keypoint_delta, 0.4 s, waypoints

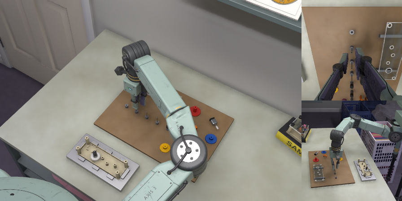R -40 1071 805, 0 100 0, 55 0 84, 16. Base. Camera 1148, 0 80 61, 100 -1 0

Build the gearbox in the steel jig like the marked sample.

R500523500500500500500500500 B500500500
